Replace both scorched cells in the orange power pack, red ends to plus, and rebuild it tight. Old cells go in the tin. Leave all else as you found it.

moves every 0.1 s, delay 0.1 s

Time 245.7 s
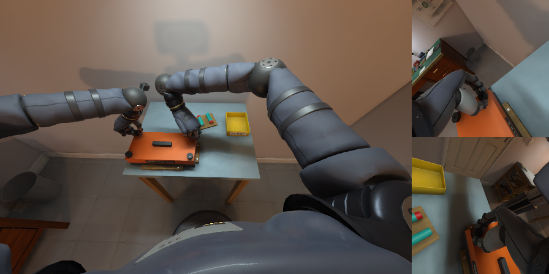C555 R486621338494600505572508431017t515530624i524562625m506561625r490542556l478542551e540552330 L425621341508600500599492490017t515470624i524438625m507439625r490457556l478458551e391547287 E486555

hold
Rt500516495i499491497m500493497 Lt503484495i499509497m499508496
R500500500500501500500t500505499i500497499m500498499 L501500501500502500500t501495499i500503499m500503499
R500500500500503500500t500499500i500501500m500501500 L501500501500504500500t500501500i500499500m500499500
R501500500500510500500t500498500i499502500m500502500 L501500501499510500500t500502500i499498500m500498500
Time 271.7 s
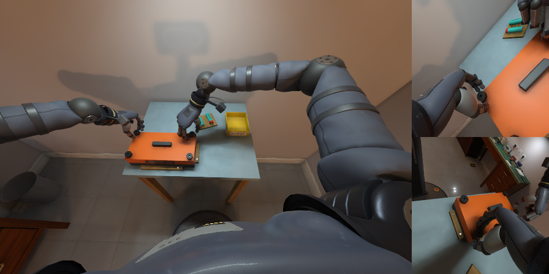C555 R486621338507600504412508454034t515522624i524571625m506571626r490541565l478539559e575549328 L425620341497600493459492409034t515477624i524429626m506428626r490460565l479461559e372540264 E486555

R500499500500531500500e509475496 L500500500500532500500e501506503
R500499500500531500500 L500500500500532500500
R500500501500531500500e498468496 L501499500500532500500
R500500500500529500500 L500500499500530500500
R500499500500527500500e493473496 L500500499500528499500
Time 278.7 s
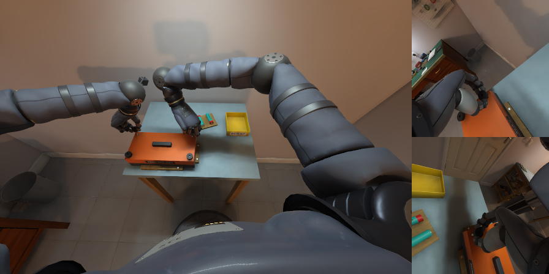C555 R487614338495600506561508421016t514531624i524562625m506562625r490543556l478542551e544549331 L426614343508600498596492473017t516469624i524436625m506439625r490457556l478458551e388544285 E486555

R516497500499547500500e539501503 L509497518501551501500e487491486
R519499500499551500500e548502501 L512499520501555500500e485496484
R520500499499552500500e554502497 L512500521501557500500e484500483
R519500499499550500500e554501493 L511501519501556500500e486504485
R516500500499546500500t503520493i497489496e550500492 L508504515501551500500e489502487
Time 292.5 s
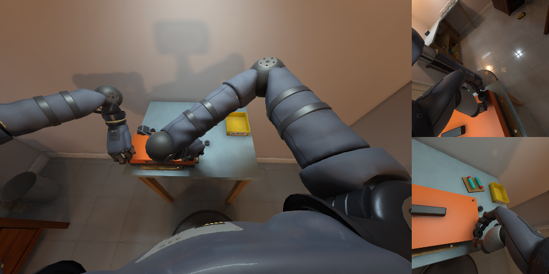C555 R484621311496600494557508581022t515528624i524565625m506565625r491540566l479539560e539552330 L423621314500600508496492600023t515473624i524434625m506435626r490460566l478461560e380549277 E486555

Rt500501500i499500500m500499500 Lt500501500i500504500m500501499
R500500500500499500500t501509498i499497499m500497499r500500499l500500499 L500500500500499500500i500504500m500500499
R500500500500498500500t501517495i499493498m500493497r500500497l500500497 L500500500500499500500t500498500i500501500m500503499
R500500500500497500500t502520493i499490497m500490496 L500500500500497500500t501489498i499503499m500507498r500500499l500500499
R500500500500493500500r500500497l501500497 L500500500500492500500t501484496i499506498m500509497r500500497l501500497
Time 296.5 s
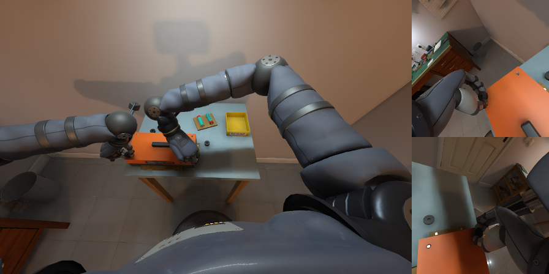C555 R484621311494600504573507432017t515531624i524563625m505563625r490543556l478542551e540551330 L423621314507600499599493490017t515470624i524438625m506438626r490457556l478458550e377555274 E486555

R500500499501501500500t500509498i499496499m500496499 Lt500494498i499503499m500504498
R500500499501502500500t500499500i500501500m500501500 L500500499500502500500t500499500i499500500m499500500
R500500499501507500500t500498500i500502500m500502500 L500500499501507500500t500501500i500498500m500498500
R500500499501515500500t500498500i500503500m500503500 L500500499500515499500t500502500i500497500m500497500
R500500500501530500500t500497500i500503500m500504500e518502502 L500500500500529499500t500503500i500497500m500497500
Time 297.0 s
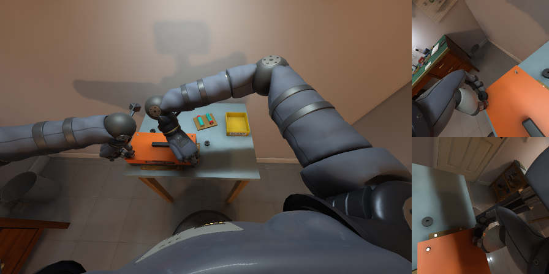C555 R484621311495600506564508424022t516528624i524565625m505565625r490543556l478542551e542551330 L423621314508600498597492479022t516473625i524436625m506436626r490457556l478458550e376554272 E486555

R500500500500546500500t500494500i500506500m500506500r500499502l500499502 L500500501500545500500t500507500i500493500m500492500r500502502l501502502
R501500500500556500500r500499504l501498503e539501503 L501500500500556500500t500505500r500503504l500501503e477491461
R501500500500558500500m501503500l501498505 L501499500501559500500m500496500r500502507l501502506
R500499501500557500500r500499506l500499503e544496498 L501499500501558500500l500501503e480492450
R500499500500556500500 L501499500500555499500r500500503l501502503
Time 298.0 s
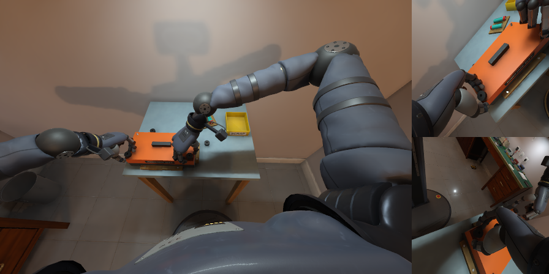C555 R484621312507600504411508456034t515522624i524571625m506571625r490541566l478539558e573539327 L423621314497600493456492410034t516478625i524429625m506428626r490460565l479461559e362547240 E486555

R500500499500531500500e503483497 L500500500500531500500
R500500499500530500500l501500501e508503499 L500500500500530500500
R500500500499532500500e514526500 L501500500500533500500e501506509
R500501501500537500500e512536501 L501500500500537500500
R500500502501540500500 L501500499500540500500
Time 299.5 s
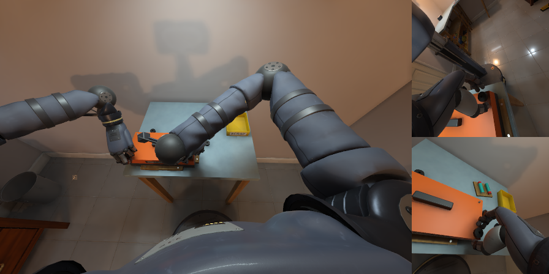C555 R484621311495600493552508585034t516522624i524571625m506571625r490541566l479539560e541553330 L423621314500600508490492599034t516477625i524429625m506428626r490460566l479461559e380549277 E486555

R501500500500507499500
R501500500 L500500500
hold
Rt499505500i500495500m500495500 Lt499495500i500505500m500506500
hold
Ri500495500m500495500 Lt500495500i500505500m500506500
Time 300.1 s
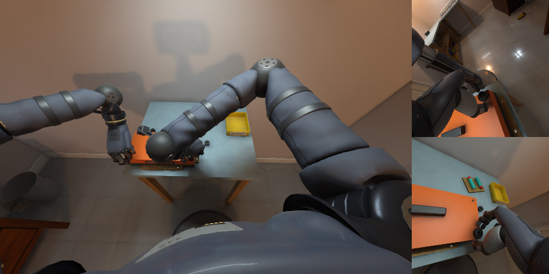C555 R484621311496600494557508582029t515525624i524569626m506569625r490541566l479539560e539552330 L423621314499600508496492600029t515475625i524431625m506432626r490460566l479461559e380549278 E486555

Rt500504500i500495500m500495500 Lt500495500i500505500m500506500
Rt500504500i500495500m500495500 L500500500500499500500t500495500i500505500m500506500
Rt500504500i500494500m500495500 Lt500500499i500505500m500506500
R500500500500499500500t500502499i499498499m500498499 Lt500496499i499502500m500503499
Rt501511497i499495498m499495497r500500498l500500498 L500500500t501487496i499505498m500506496r500500498l500499499
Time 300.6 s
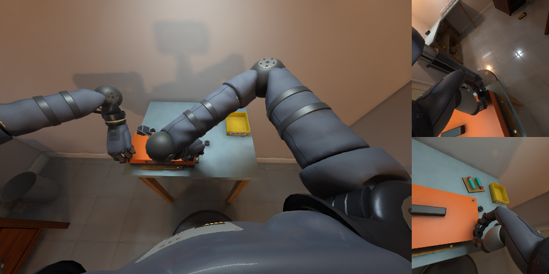C555 R484621311496600494557508582020t515528625i524563626m507563626r490541566l479539560e539552330 L423621314499600508495492600020t515473625i524437626m506438627r490460566l479461559e380549277 E486555

R500500499500498500500t502518494i498492497m499492496r500500497 L500500500500498500500t502478494i498508497m500509495r500500497l501500497
R500499499500497500500t501515496i499493498m500493497l500500497 L500500500500496500500t503476492i498509496m500511495r500500497l501499497
R500499500500492500500i499493498r500500497 L500499500500492500500r500500497
R500499500500483500500r500500497l501501498 L500499500500484500500t503478493r500500497l500500498
R500499500500471500500l501501498e514485502 L501499499501471500500i499510497r500500497l500500498e490501488
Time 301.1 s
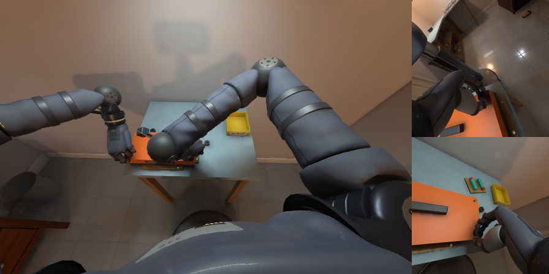C555 R484621311496600493548508587018t515530624i524562625m507563625r491540563l479539556e541551330 L423621314498600507485493599018t514470624i523437625m506438626r490460562l479460556e379550276 E486555

R499499500500456500500r499500497l500501498 L501499499501456500500r500500497l500500498
R499499500500446500500t500515496i499493498l500500498e536478502 L500499500500446500500e479500472
R500499500500443501500m499493498r500500497l500500498 L500499500500442499500r500499497l500499498
R500499499500442500500r500501497l500500498e547481497 L500500500500442500500e478499462
R500500499500442500500t501518495i499492498m499492497l500501498 L500500500500442500500
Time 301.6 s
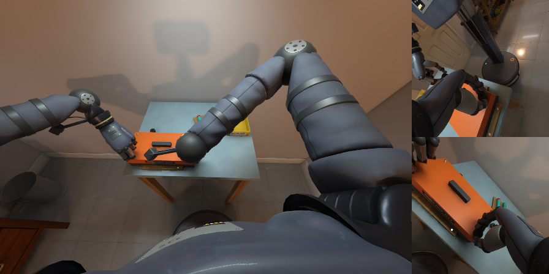C555 R484621311503600493463508592018t515530624i524562625m506563625r490540559l479540553e559540330 L423621314493600504414492550017t514470624i524438625m507438626r490459558l479460553e369550261 E486555

R500500499499443500500t501519494i498490497m500490496e541480492 L500499500501443500500r500499499l500499499
R500500499499446500500t501520493r500501499l500501499 L499499500501446500500
R500500499499452500500e508468491 L499499500501452500500e491493469
R500500499499466501500r500501499 L500499500501466500500t504479493r499499499
R500500500499479501500 L500499500501478500500
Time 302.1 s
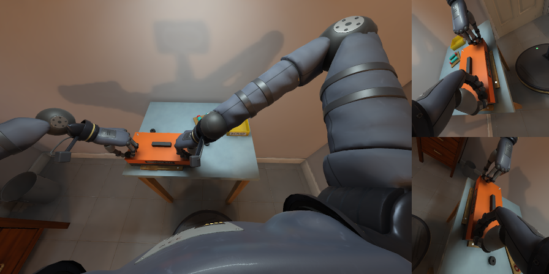C555 R484621311508600499403508521017t515530624i524562625m506563625r490542556l478542551e570527326 L423621314493600496410492458017t515469624i524437625m507438626r490458557l478459551e363548244 E486555

R500500500500484500500t501516494i499492497m500491496r500501499e485476494 L500499499500484500500
R500500499500485500500t501513496i499493498m500493497 L500499499500485500500t502485496i498507498m499509497r500499499
R500500499500485500500e478474492 L500499499500485500500m499509496
R500499500500485500500t501514496i499494498e487487496 L500499499500485500500
R500499500500485500500 L500500500500484500500
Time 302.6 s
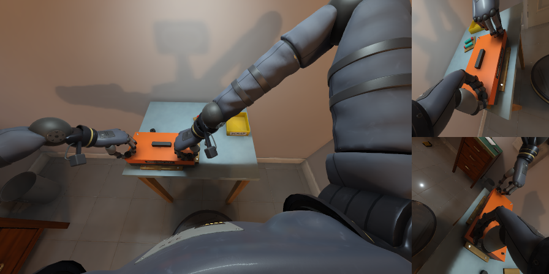C555 R484621311508600501401508491018t515529624i524562625m507563625r490543556l478542551e562516323 L423621314495600494427492432018t515470624i524437625m506438626r490457556l478459551e362547241 E486555

R499500499500480500500e527541513 L500500500500480501500t502484495i499509497m500510496
R500500499500472500500t500516496i499493498e534563515 L500500500500473501500t502481494i498510497m500511496
R501499499500468500500i499494498e525566511 L500500500500468500500t502483495i498509497m500510496
R500499499500466500500t501518494i499493498m499493497e511556507 L499499499500466500500t502485496i499507498m500508497
R500500500500461500500t500514496i499494498m499493498 L499500499500462500500t502483494i499508497m500509496
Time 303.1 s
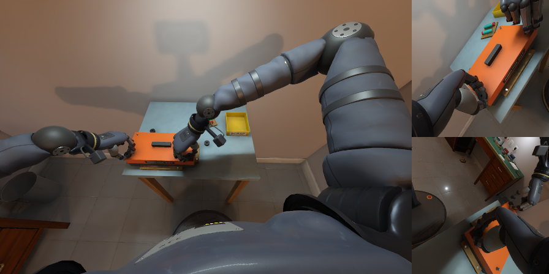C555 R484621311507600504415508448018t515530624i524562625m507563625r490543556l478542551e573543328 L423621314497600493465492407018t515470625i524437625m506438626r490457556l478459551e362548240 E486555

R500500500500457500500t501515495 L500500499500457500500t502481493i498510497m499511495
R500500499500452500500t501518494i498491497m500491496e469513506 L500500499500452500500t501484495i498508498m499509496
R500500499500447500500t501520493i498490497m500490496 L499500500499447500500t501483494i498510497m500510495
R500500499501443500500e456504504 L499500500499443500500t501481493i498511496m500511495
R500500500501442500500 L499500499500441500500t501479493i498511496
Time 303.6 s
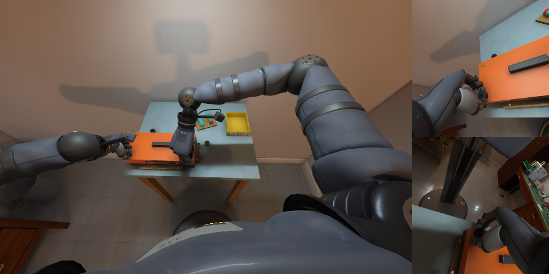C555 R484621311501600507486507401017t515530624i524562625m506562625r490543556l478542551e557552331 L423621314504600493549492413017t516470624i524437625m506438625r490457556l478459551e367552257 E486555

R500499500501441499500e456498499 L499499499500441500500e525509546
R500499500501441499500e459494497 L500499499499442500500t502479493i499510497e524507540
R500500500501455499500 L500499498499455501500e518502528
R500499499501478500500 L500499498500478501500
R500499499 L500499499t502482495i498508498m500509497
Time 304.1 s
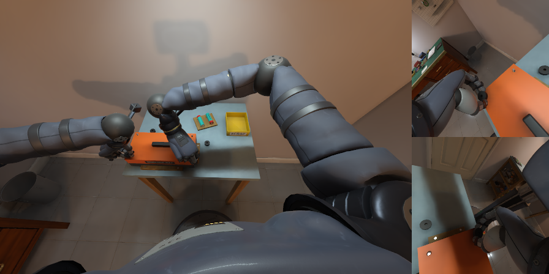C555 R484621311494600505571507430017t516530624i524562625m506563625r490543556l478542551e541551330 L423621314508600499599492489017t515470624i524438625m506438625r490457556l478459551e377554273 E486555

R500500499501499500500 Lt501485495i498506498m500507497
Lt501485496i498507498
Lm500508497
Rt499520493
hold
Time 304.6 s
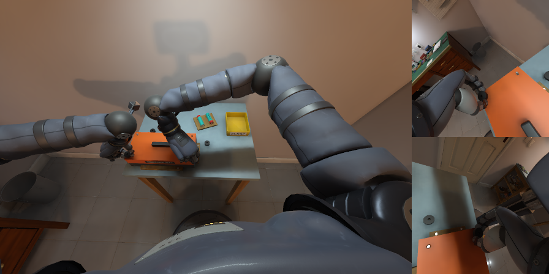C555 R484621311494600504573507432017t516530624i524562625m506562625r490543556l478542551e541551330 L423621314508600499599492490018t515470624i524437625m506438626r490457556l478459551e377554273 E486555

L500499498
hold
Lt501484495
Lt502482494i499509497m500509496
Lt502480493i498510497m500510496
Rt499515495i499493498m500493497 Lt501484495i499508498m500508497
R500499499501501500500t500505499i500498499m500498499 Lt500495499i499503499m500503499
R500499499501503500500t500499500i500501500m500501500 L500499499500503500500t500501500i500499500m500499500
R500500499501510500500t500498500i500502500m500502500 L500499499500510500500t500502500i499498500m500498500
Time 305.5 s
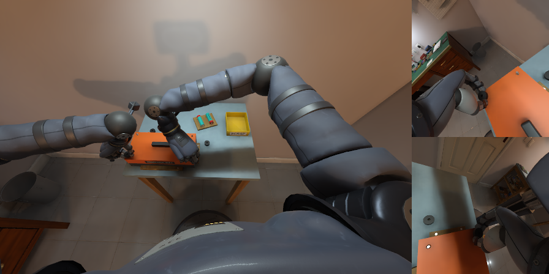C555 R484621311494600504572507431019t515529624i524562625m506563625r490543556l478542551e541551330 L423621314508600499599492490019t516471625i524437625m506438626r490457556l478459551e377554273 E486555

R500500499501520500500t500497500i500503500m500503500 L500499499500520500500t500503500i500497500m500497500
R500500500501537500500t500497500i500504500m500504500e521501503 L500500500500536500500t499504500i500496500m500496500e485491479
R499500500501551500500t500495500i500507500m500506500r500498504l501498502 L500500500500550499500t499506500i500493500m500493500r500502504l500501502
R500500500500557500500t500496500r500499503l501497503e541500502 L501499500500557499500i500495500r500501503l501502505
R500500500500558500500t500498500m500503500r500498506l500498505 L501499500500559500500t500502500i500498500r500502507l500501504e478494451
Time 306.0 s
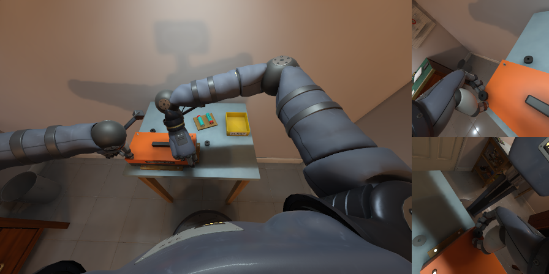C555 R484621311499600508518508402031t515524624i524569625m506569625r490541558l479540552e554552331 L423621314506600494574491434032t515477625i524429626m506431626r490458558l478459552e369551260 E486555

R500499500500557500500 L501499500501557500500r500501504
R500500500500555501500e541491495 L500499500501554500500r500500504l500500502e487492457
R500500501500549501500r500500502l501500502 L500499500501549499500r500500502
R500499501500543501500r500500502e524480494 L500499500500543499500r500500502l501500502
R500500500500540500500r500500502l500500502e514471494 L500500500500540499500r500500502e498494489
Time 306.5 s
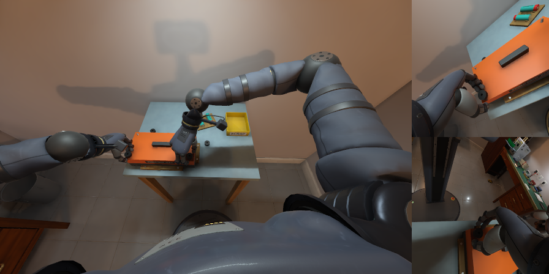C555 R484621311506600505428508431034t515522624i524571625m506571625r490540563l479539557e572546329 L423621314498600492485492401034t515478625i524429626m506429626r490459564l478460557e362548241 E486555

R500500500500536500500r500500502l500500502 L500500501501536499500r500500502l500500502
R499499500500532500500 L500499501501532499500r500501501
R500500500500530500500e502488497 L500500500500531500500
R500500499500531500500e510511499 L500500500500531500500l501501501
R501501500500534500500e516533501 L500500500500534500500e502508509
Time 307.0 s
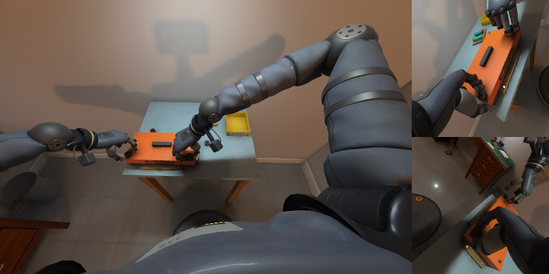C555 R484621311508600501401508486034t515522624i524571625m506571625r490540565l479539559e576538327 L423620314494600494430492429034t515478625i524429626m506429626r490460566l478460559e363546242 E486555

R501500502500539500500 L501500499500538500500
R500499502500542500500 L501500499500542500500
R499499501501546500500 L500500499500547500500
R498500501501551500500 L500500499500551500500e511503534
R499500501500556500500 L500501500500555500500
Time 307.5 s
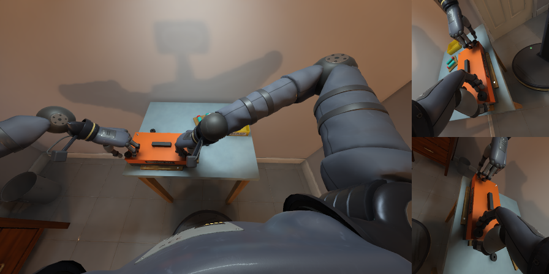C555 R484621311507600495420508559034t515522624i524571625m506571625r490540565l479539559e573553329 L423621314492600500400492499034t515478625i524429626m506429626r490460566l479461560e366550254 E486555

R500500501500558500500e451519507 L500500500500558500500e517500542
R501500500501559499500e447515505 L500500500500559500500
R500500499500559499500e444498502 L499500500500559500500
R500500499500559499500e446484499 L499500500500559500500
R501500500500558498500e452473497 L499500500500557501500
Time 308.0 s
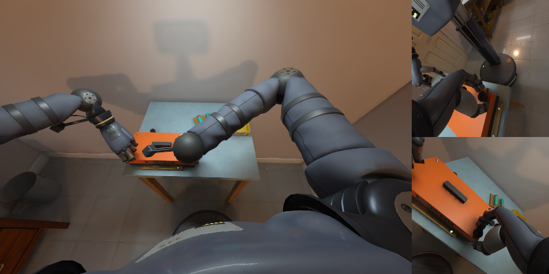C555 R484621311497600491514509599034t515522624i524571625m506571625r490540565l479539559e547556331 L423621314497600507452493587034t515478625i524429626m506429626r490460566l479461560e377549273 E486555

R501500499500540498500e469477496 L499500500501539501500
L500500500500516501500
R501500500500503499500
hold
R500500500
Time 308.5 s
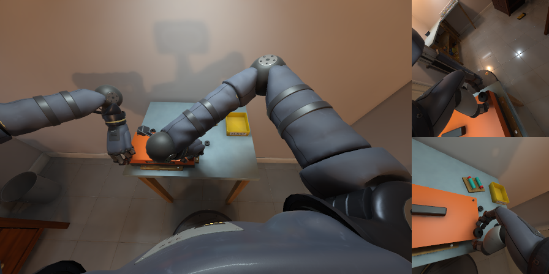C555 R484621311495600494558508581034t515522624i524571625m506571625r490540565l479539559e539550330 L423621314500600507496493600034t515478625i524429626m506429626r490460566l479461560e380549278 E486555

hold
hold
L500500500
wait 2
Rt500502500i500497500m500497500 Lt500497500i500503500m500504500
Rt500505500i500495500m500495500 L500500500t500494500i500506500m500506499
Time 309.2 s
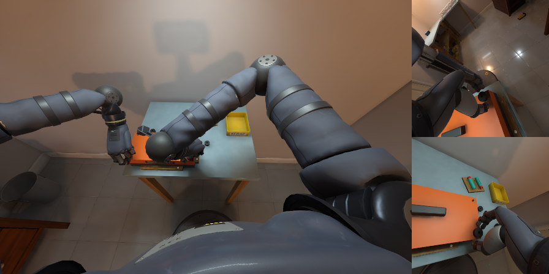C555 R484621311496600493557508582034t515522624i524571625m506571625r490540565l479539559e539550330 L423621314499600507495492600034t515478625i524429626m506429626r490460566l479461560e380549278 E486555

Ri500495500m500495500 Lt500494500m500506499
R500500500500499500500t500504500i499495500m500495500 Lt500495500i500506500m500506500
Rt500504500i500495500m500495500 Lt500500499i500506500m500505500
Rt500504500i500495500m500495500 L500500500500499500500i500506500m500505500
Rt500501500i500499500m500499500 Lt500497499i499501499m500501499
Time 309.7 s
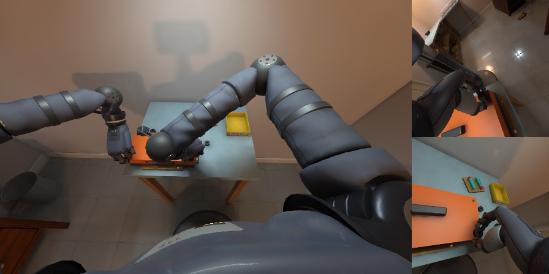C555 R484621311496600493557508582021t515528624i524564626m506564626r490540565l479539559e539550330 L423621314499600507495493600021t515473624i524437626m506437626r490460566l479461560e380549278 E486555

R499500499500499500500t500508498i499496499m500496498r500500499l500500499 L500500500501499500500t501488498i499504498m500504498r500500499l500500499
R499500499500497500500t501516495i498492497m499492496r500500497l501500497 L500500500501497500500t502480495i498507497m500507496r500500497l500500497
R500500499500494500500t502520493i498489496m499489495 L500500500500494500500t502477493i498510497m499510496l501500497
R500499500500487500500r500500497l501501497 L500500500500487500500r500500497l501499497
R500499500500477500500t502520493i498488496m500489495r500500497 L500500499500477500500i498511497r500500497l501499497
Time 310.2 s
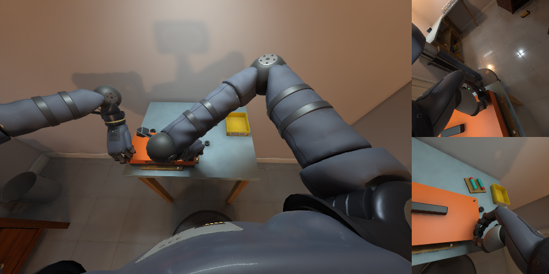C555 R484621311496600493551508586018t516530624i524563625m506563625r491540563l479539557e540549330 L423621314499600508488492599018t514470624i524438625m506438625r490460563l479461557e379549276 E486555

R499499500500462501500m500490496l500500498e520483502 L501500499500462500500m500510496r500500497e487502483
R499499500500449501500t501517495i499489497m500491497r500500497l500500498 L501500500500449500500t503479493r500500497l500500498
R499499500500443500500t500514496i499491498m500493498l500500498e540478501 L500500500501443499500e480501466
R499499499500442500500t500515495r499501497l500501498 L500500500501442499500i499511496r500499497l500500498
R499499499500442500500t501518495i499490497m500492497l500501498e547483495 L500500500500442500500
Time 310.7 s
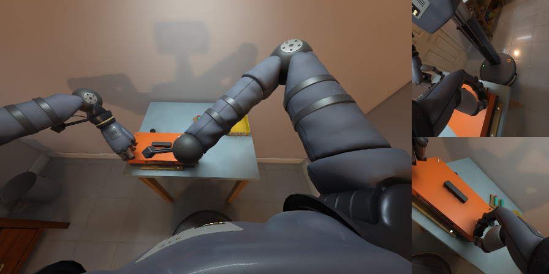C555 R484621311503600493470508595018t515530624i524563626m506562625r491540559l479540553e557540330 L423621314493600505418492557018t514471624i523438626m506438625r490460559l479460554e370550262 E486555

R499500499499443500500t501520493i499489496m500491496 L499500501500443500500e484497461
R499500498499445500500t502521493m500490496r500501499l500501499 L499500500500446500500r500499499l500499499
R499500498499448500500e515471491 L499500500501449500500
R499499498500461501500r500502499l500501499 L499500500501461500500
R499499498500477501500 L499499500501477500500r499499499l500499499
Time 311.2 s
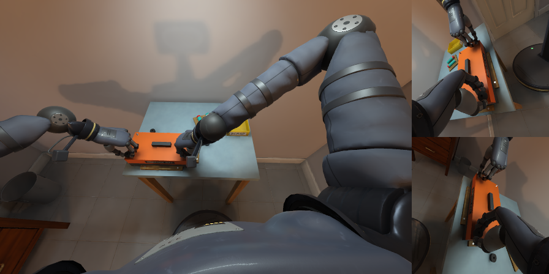C555 R484621311508600498404509527017t515530624i524562625m506562625r490542556l478541551e569527326 L423621314493600497408492462017t514470624i524438625m506438625r490459557l478459552e363548244 E486555

R499499498499486501500t502519494i498490497m499492496e490481495 L499500500500487500500
R499500498499489500500t502521493m499491496 L499500500500489500500
R499500498500489500500t502520493 L499499499500489500500
R499499498500489500500t501515496i498492498m500494498 L500499499500490501500
R500500498499489499500t502518494i498491497m500493497e477476491 L500500500500490501500
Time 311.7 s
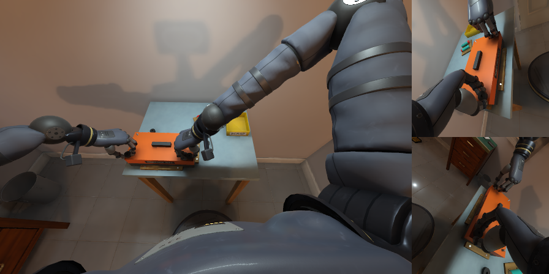C555 R484621311507600500400507501017t515530624i524562625m506562625r490543556l478542551e562517323 L423621314494600495421493440017t515470624i524438625m506438625r490458556l478458551e362548241 E486555

R500500499500490499500t502520493i498489496m500492496 L499500499500489500500e500495497
R499499500501490500500t502518495i499490497m500493497 L499499499500489500500
R499499499500489500500t502518494m500493497e510512505 L500500500500489500500
R499500498500486500500t501515496i499492498m500495498 L500500500500487500500
R499499498499477500500t500518494i499491497m500494497e542562519 L500500500500478501500
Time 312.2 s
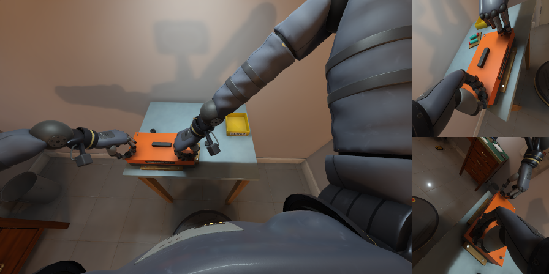C555 R484621311508600502402508481018t516529624i524562625m506561625r490543556l478542551e562518323 L423621315496600494435493425017t515470624i524438625m506438625r490458556l478458551e362547240 E486555

R500499498499468500500t501520494i498491497e538574517 L499500500500469501500
R501499499500464500500t501523492i498490496m500493497e522570511 L499500499500464500500
R500500499500460500500e503553507 L499500499500460500500
R500500499500457500500 L499500499500457500500
R500499499500453500500t501519494i499490497m500493497 L499500499499453500500
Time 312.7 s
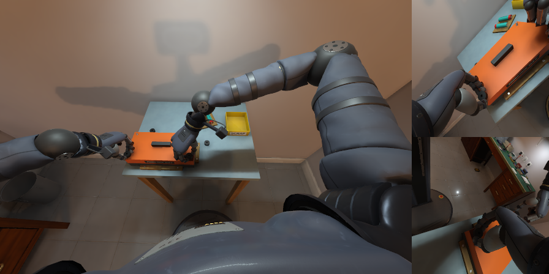C555 R484619311505600506432508427017t515530624i523562625m506561625r490543556l478542551e569547329 L423619314499600492491492401017t515470624i524438625m506438625r490458556l478458551e362548243 E486555

R500500499500448500500t501521493i499489497m500492497e463512506 L499500499499448500500
R501500499500444499500 L499500499500443500500
R501500499501442499500e455500502 L499500499500442500500
R501500499501441500500i498489496 L499500499500442500500t504480493i497512496r500499500
R501499500500441499500e459497498 L499500499499441501500
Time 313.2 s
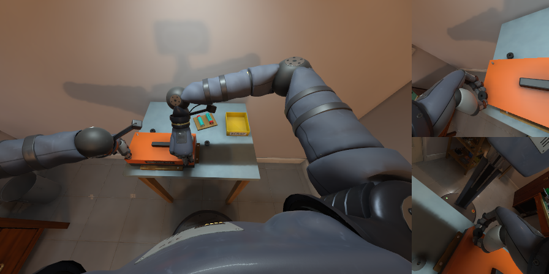C555 R484621311497600508524508403017t516530624i524562626m506561625r490543556l478542551e549552331 L423621314507600496578492438017t515470624i524438625m506438625r490458556l478458551e372552266 E486555

R500499500500451499500 L500500499499450501500e519504531
R500499500501473499500 L500500499500473500500
R500499499 L500499499500492500500
hold
hold
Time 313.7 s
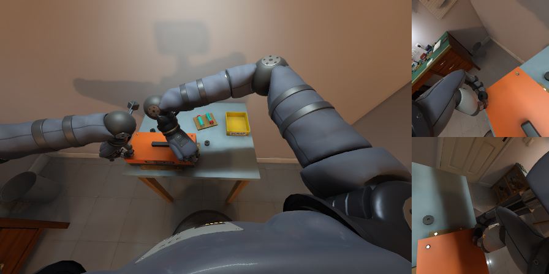C555 R484620311494600505572507431017t516530624i524563625m506561625r490543556l478542551e540551330 L423620314508600500599492491018t516470624i523438625m506439625r490457556l478458551e377553274 E486555

Rt500513496i498493498m500495498 L500500499500501500500t501487497i499507498m500506498
R500500500501503500500t500502500i500499500m500499500 L500500499500503500500t500498500i500501500m500501500
R500500500501510500500t500499500i500501500m500501500 L500500499500510500500t500501500i500499500m500499500
R500500499501520500500t500498500i500502500m500502500e511500502 L500500500500520500500t500502500i500498500m500497500
R500500499500536500500t500497500i500504500m500503500 L500500500500536499500t500503500i500497500m500496500
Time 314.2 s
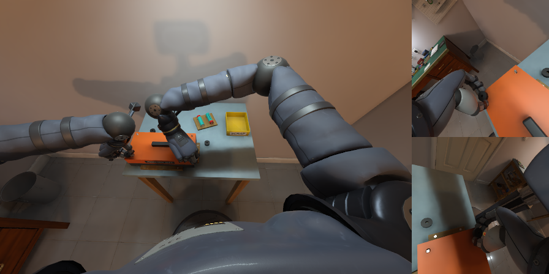C555 R484621311495600506561508421022t516527625i524564626m506563626r490543556l478542551e543551330 L423621314507600498597493475022t516473624i524435626m506437625r490457556l478458551e376553272 E486555

R500500500500551500500t500495500i500507500m500507500r500499501l500499501e534502503 L501500500500551499500t500506500i500494500m500492500r500501501l500501501e480491466
R500500500500558500500t500494500m500507500r500499502 L501500500500558500500t499505500i500494500m500493500r500501504
R500499500500558500500t499497500r500498506l501498505e544497500 L501499500500558500500t499503500l501502505e478492452
R500500500500557500500r500499504l501499503 L501499500501556500500r500501507l501501504
R500500501500555500500l501499505e541491494 L501499500501555499500r500501505e487493457
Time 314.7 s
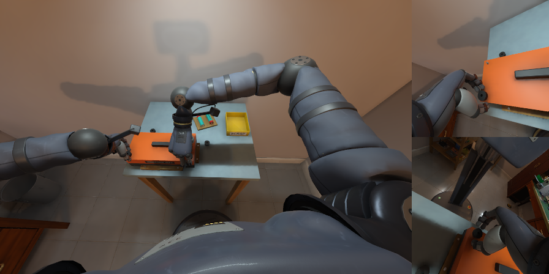C555 R484621311503600507465508407034t515522625i524571626m506571626r490541561l478540555e563551330 L423621314502600492530491405035t515478625i524429626m506429625r490459561l478460555e365549251 E486555

R500500501500549501500i499500500r500498503l500499504 L500499500501549499500r500501505l500500502
R500499500500543501500r500498503l500499504e524479494 L500499500501543499500r500500502
R500499500500539500500r500499503e514470495 L500500500500540500500l500500502
R500500501500536500500 L499499501500536500500r500500501
R500500500500533500500r500501501 L499500501501532499500l500500502
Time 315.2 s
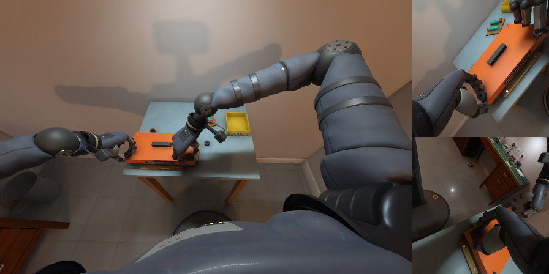C555 R484621311507600503409508460034t515522625i523571626m506571626r490539565l478539559e574540328 L423621314496600493452492412035t515478625i524429626m506429625r490459566l478460558e362546240 E486555

R501500500500531500500r500501501e503487496 L500501500500531499500
R500500500500530500500r500501501 L500500500500531500500l501500501
R500500500500532500500e504509500 L501499500500532500500
R500500500500534500500 L501499499500534500500e502507512
R500500501500535500500 L501500499500535500500
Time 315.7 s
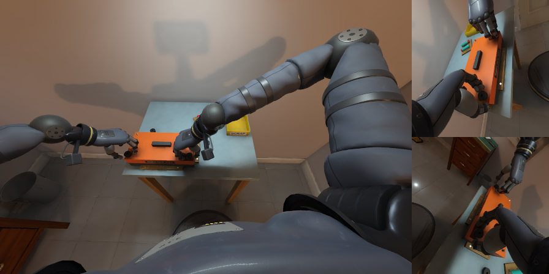C555 R484620311508600498402508517034t515522625i523571626m506571626r490540566l478539559e576539327 L423620314493600496412492454035t515478625i524429626m506429625r490460566l479460559e363547244 E486555

R500499501500540500500 L500501499500540500500
R499499501500548500500 L500500500500548500500e510502532
R499500501501555500500 L500500500500554500500
R500501501501558500500e453519509 L500500500500558500500
R500501500500559500500 L499501499500559500500
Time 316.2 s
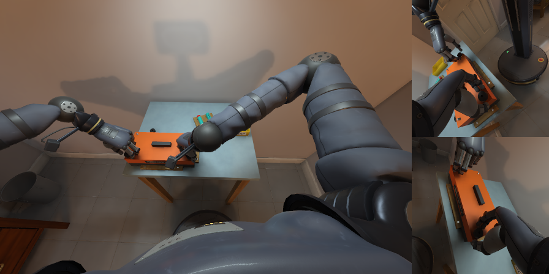C555 R484620311503600493453508588034t515522625i523571626m506571626r490540566l478539559e564551330 L423620314493600503409492541035t515478625i524429626m506429625r490460566l479460559e369549261 E486555

R500500500500559499500e447511502 L499500499500559500500e521499537
R501500499500559499500e448498499 L499500499500559500500
R501500499500559499500e452490496 L499500500500559501500
R501500499500548499500e465489496 L500500500500548501500
R501500499500525499500 L500500500500525501500
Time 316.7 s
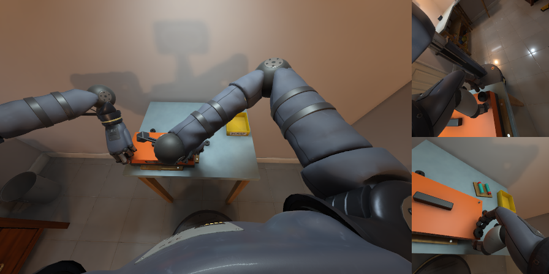C555 R484621311495600494552508585034t515522625i523571626m506571626r490540566l478539559e540552330 L423621314500600507489493599035t515478625i524429626m506429625r490460566l479460559e380549277 E486555

L500500500
R500500499499501499500
hold
hold
hold
